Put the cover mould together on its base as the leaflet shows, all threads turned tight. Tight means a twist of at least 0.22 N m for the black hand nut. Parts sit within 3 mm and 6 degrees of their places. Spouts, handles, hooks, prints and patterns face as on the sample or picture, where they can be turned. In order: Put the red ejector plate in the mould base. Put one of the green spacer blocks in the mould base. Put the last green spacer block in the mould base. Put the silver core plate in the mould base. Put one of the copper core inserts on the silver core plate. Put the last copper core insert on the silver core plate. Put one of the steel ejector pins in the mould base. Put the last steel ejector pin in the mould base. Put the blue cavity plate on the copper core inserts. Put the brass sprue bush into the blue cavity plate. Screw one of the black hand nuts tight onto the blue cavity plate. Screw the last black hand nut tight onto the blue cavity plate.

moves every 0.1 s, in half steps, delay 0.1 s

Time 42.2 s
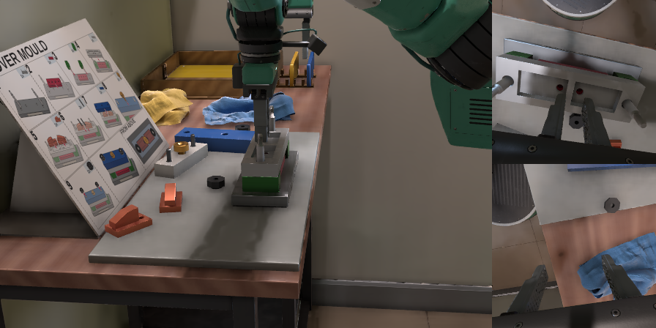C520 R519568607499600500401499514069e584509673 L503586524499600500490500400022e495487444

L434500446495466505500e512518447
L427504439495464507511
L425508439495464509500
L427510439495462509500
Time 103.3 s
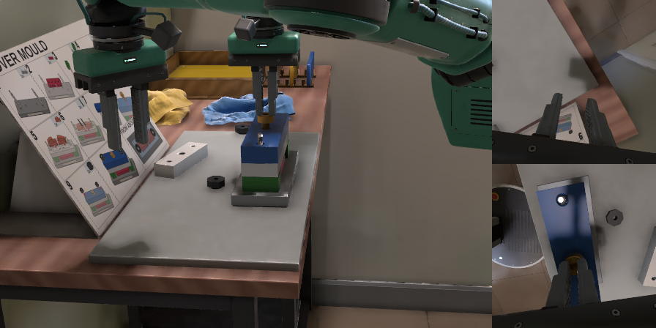C520 R506575527499600500401499514010e537506613 L459569468500600500423500437030e519509397

R504538502
R504538502
R504540502
R504538502
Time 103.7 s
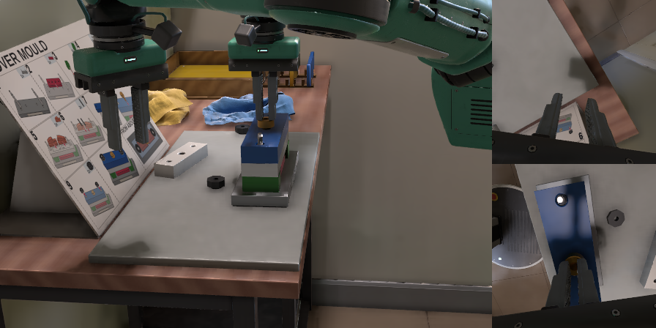C520 R506578527499600500401499514010e536507613 L459569468500600500423500437030e519509397

R504534502
hold
hold
R504520502
R504504502
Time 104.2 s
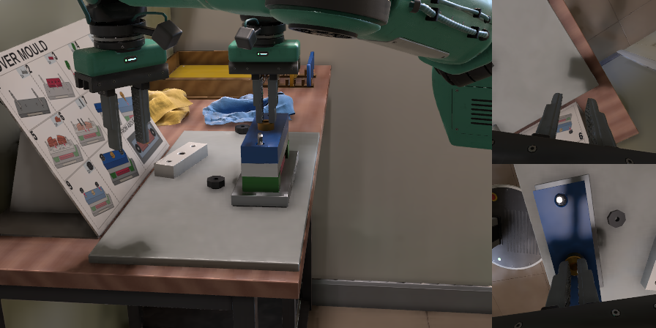C520 R506578527499600500401499514010e536507613 L459569468500600500423500437030e519509397

R504490502
R504478502
R504478500
hold
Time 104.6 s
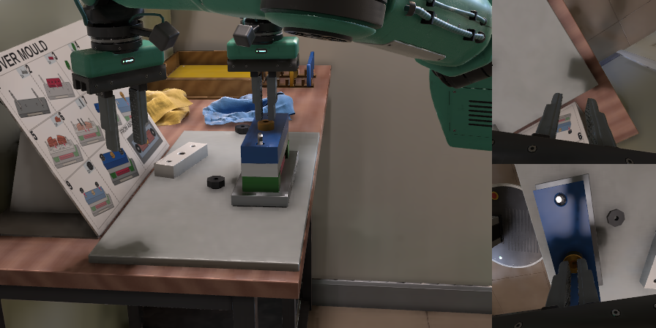C520 R506576527500600501401500514010e536506613 L459570468500600500423500437030e519509397

hold
hold
hold
hold
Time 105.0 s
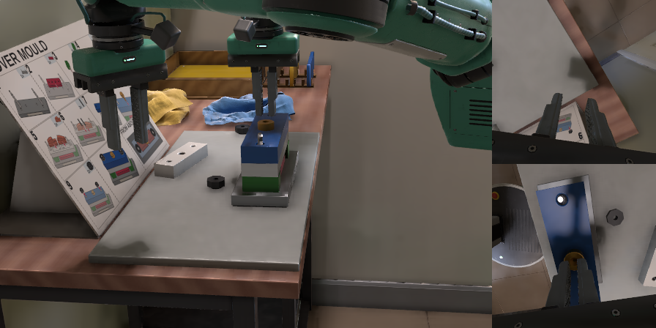C520 R506575527500600501401500514010e536506613 L459569468500600500423500437030e519509397

R503498508500496500500
R502498516498490500500
R499496530498484500500
R495496544500476500505
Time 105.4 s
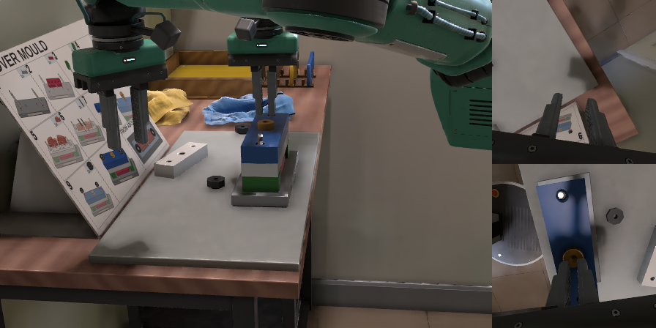C520 R506575528500600500401500510010e537506615 L459569468500600500423500437030e519509397

R493496560500468500500
R491496574500460500513
R490494585500454500500
R490496589500452500508e528514568
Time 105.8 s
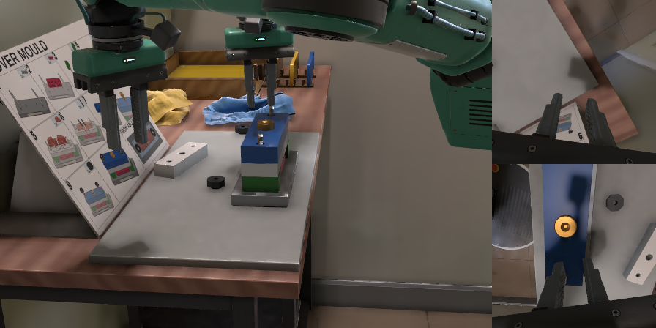C520 R504574541500600500401500486024e540508626 L459569468500600500423500437030e519509397

R489504591500450500500e531518566
R488514589498450500509e531524564
R488526589498450500500
R488534589500448502505
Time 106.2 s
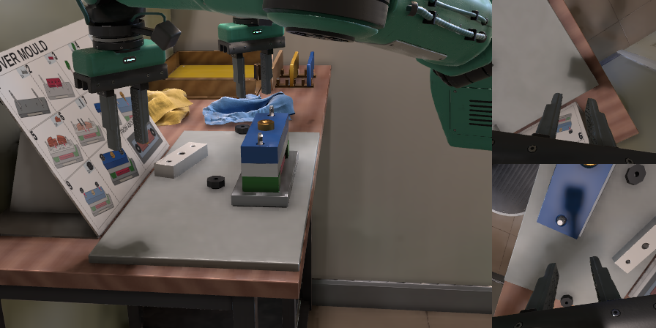C520 R501576561500600500413500451041e547512641 L459569468500600500423500437030e519509397

R488542589500448502500
R490546589500450500500
R490548585500454500500
R489548577500456500500
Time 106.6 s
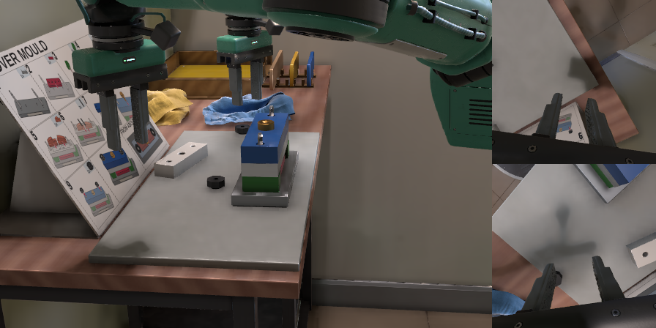C520 R498585580500600499438499422046e555521654 L459569468500600500423500437030e519509397

R493542564500464500500
R494534550500472502500
R498522534500482502500
R500512520500490500500
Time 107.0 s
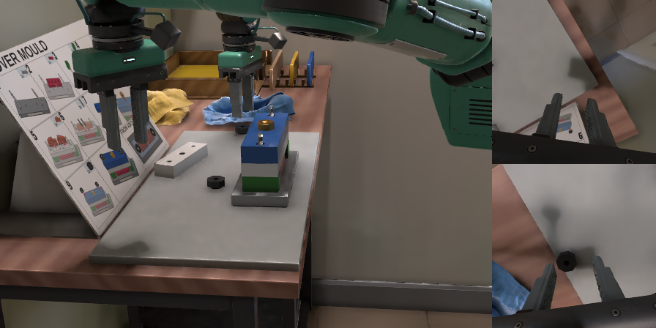C520 R495594595500600499462499408046e560528661 L459569468500600500423500437030e520509397

R501506508502494500500
hold
R502498500
hold
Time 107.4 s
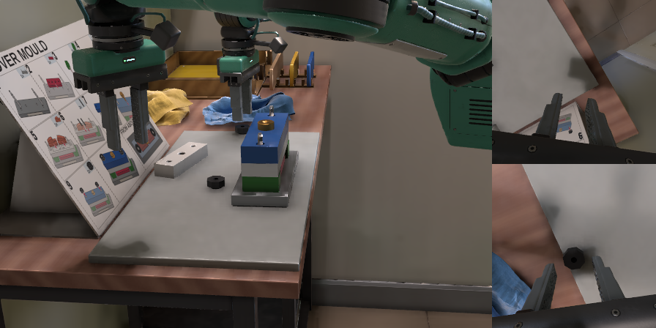C520 R495596597500600500467500406046e561529662 L459569468500600500423500437030e520509397

R502500500
R502514500
R504530502500502502500
R504534502e496512498
R502528500
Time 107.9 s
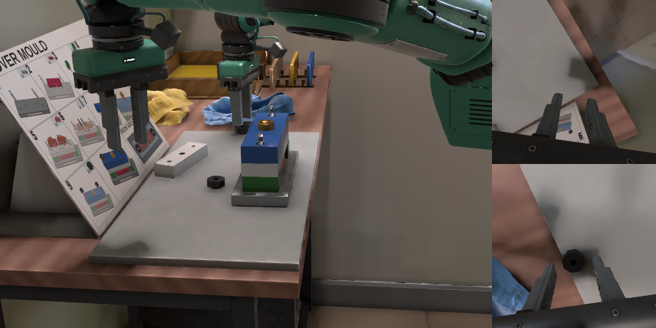C520 R495600597500600500466500406046e561531662 L459569468500600500423500437030e519509397

R502516500
hold
hold
R502498500500500500460
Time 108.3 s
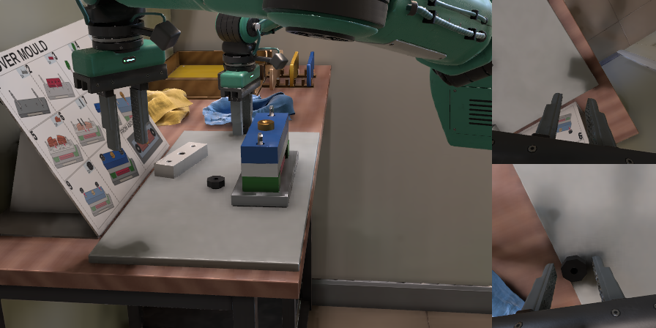C520 R495604597499600500466500406046e561532662 L459569468500600500423500437030e519509397

R502498500500500500460
R502498500500500500464
hold
hold
R504494500
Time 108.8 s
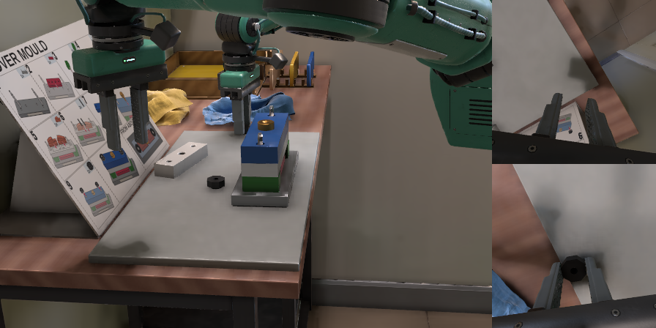C520 R495604597500600500466500406029e560532662 L459569468500600500423500437030e519509397

R504488500
R502480502
R502474502
R502474500
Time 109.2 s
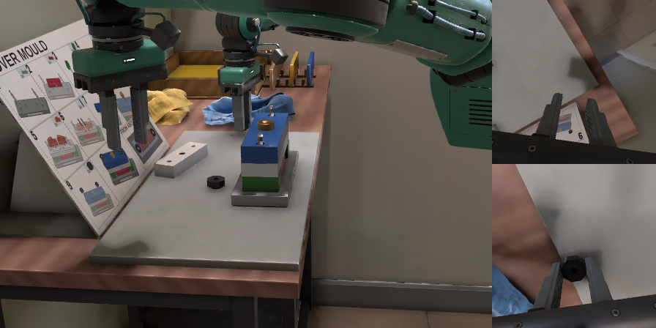C520 R495601598500600500466500406029e561531662 L459569468500600500423500437030e519509397

R502478500
R502486500
hold
hold
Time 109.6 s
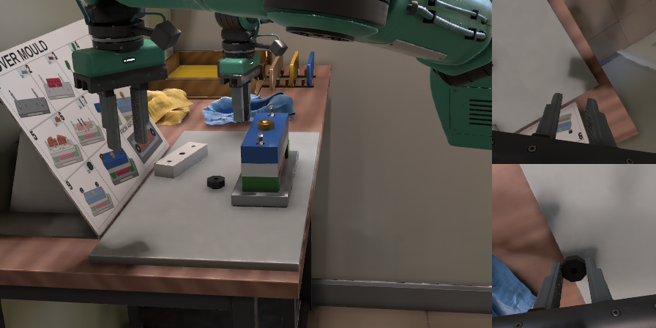C520 R495597597500600500466500406029e561529662 L459569468500600500423500437030e519509397

hold
R505492495500496502500
R508484487500490502500
R509470475500482500500
R512458463500472500500
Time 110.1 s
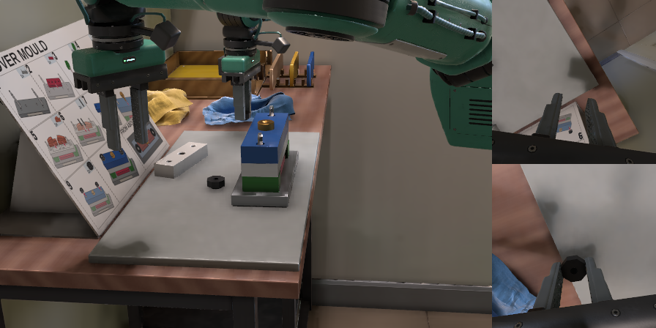C520 R496595595499600500471499404029e561528662 L459569468500600500423500437030e519509397

R516450448500462500500
R522448436500454500500
R523446426498446500500
R523446420498442500500
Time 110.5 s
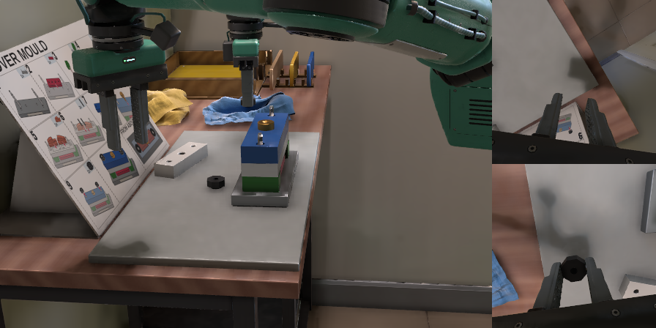C520 R499584583499600500502500400029e557523657 L459569468500600500423500437030e520509397

R526448416500440500500e465470452
R526454416500442500500
R526466418498442500500
R523478422498444500500
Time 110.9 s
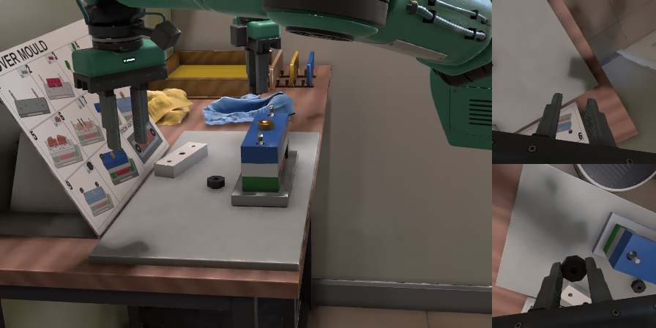C520 R504574564500600500546500411029e550517647 L459569468500600500423500437030e519509397

R522488432500450502500
R519496444500460502500
R515502457498470500500
R511504471498478500500
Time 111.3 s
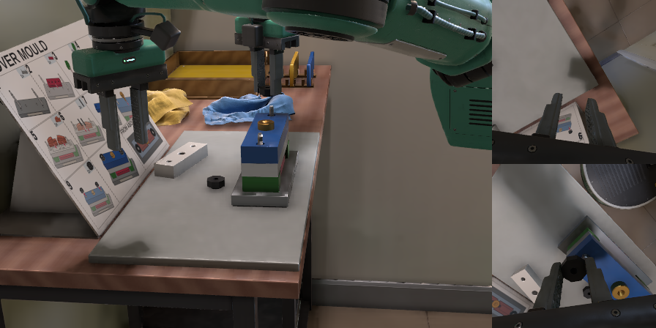C520 R508572550500600499574500433029e543517637 L459569468500600500423500437030e519509397

R508508485500486500500
R505512495
R502508498
hold
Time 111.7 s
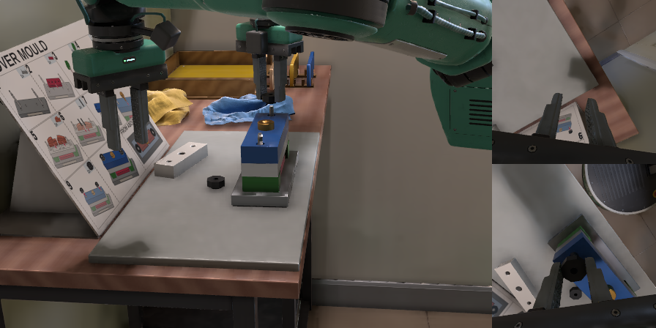C520 R509575546500600499579500439029e541518634 L459569468500600500423500437030e519509397

hold
R504510502
R504520502
R504522502
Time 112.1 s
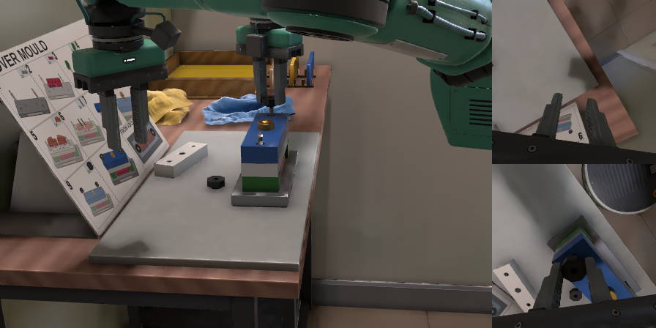C520 R509577546500600499579499439029e541519634 L459569468500600500423500437030e519509397

R504518500
R504512500
hold
hold
R502504502500544500500e502490500
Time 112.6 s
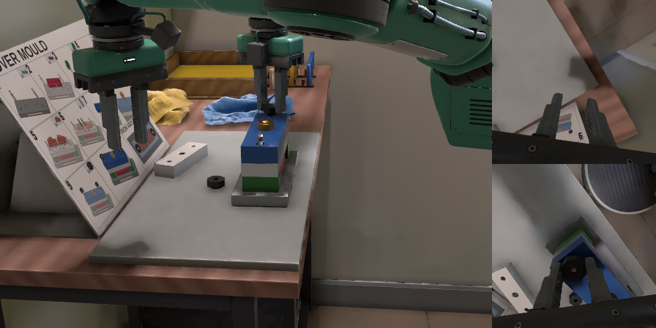C520 R509579546500600499579500439029e541521634 L459569468500600500423500437030e519509397

R502504502500590500500
R502504502502606500500
R502504502502608500500
R502504502502608500500
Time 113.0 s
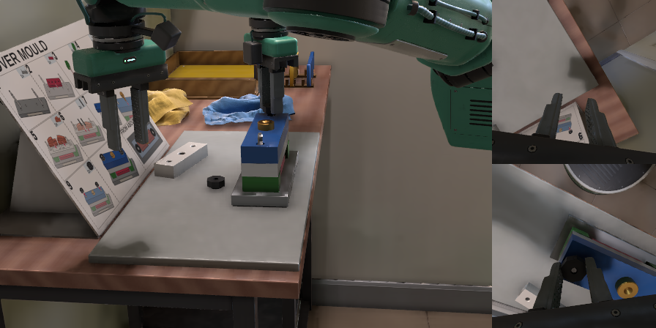C520 R509579546499600499537499407029e541518634 L459569468500600500423500437030e519509397

R502504502502608500500e501478492
R502504502502608500500
R502504502502608498500
R502504502502610498500
